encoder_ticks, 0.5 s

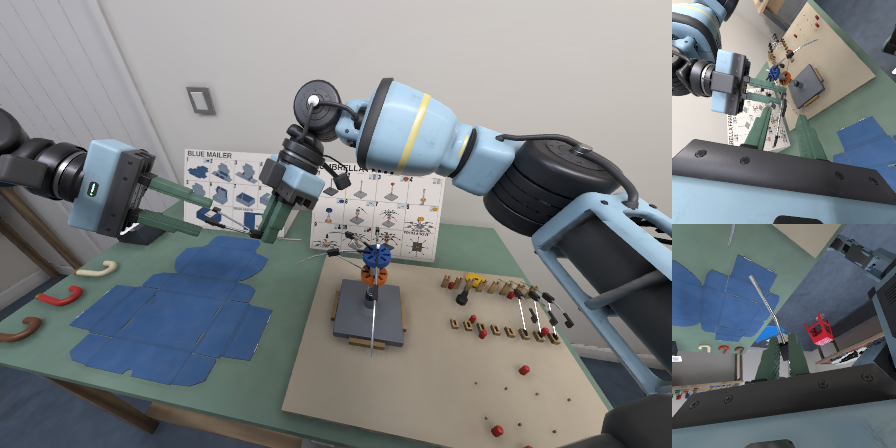R joints 125 17 -85 75 -51 81 128, 501 32 1124, -27 52 -81, -92 -38 6, 13. L joints -40 129 74 98 154 -57 46, 500 125 1172, -2 -84 -54, -27 52 -81, 36. Torso joints 431. Base. Head -12 36. Camera 186 -18 1356, 79 -17 -59, -21 -98 0
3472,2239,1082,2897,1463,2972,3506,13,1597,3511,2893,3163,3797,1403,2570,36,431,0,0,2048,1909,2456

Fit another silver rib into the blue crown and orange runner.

3473,2238,1082,2895,1463,2972,3506,8,1555,3536,2924,3181,3759,1446,2599,36,430,0,0,2048,1910,2456
